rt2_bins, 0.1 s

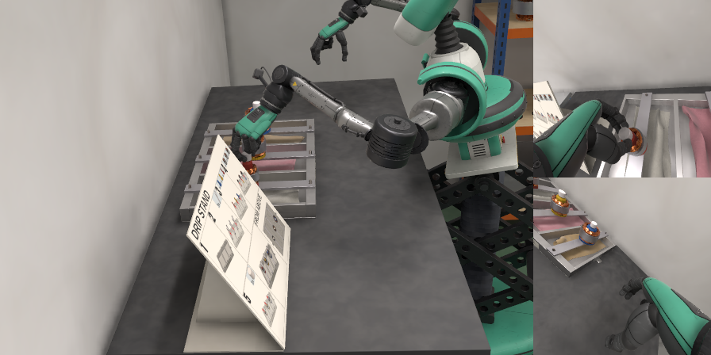R 482 -274 187, 1 0 -100, 92 40 1, 74, tips 15 2 125, 24 91 126, 7 91 125, -10 40 66, -21 39 59. L 559 385 142, 14 -11 -98, -62 -79 0, 16, tips 16 -32 124, 23 -63 125, 6 -62 124, -11 -43 56, -22 -42 51. Base. Camera 20 1769 845, 30 -84 -46, -95 -30 -7

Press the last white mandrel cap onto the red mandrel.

0 128 128 128 128 128 128 57 128 128 128 128 128 128 128 128 128 128 128 128 128 128 128 128 128 127 128 128 128 253 128 128 128 128 128 128 128 128 128 128 128 128 128 128 128 128 128 128
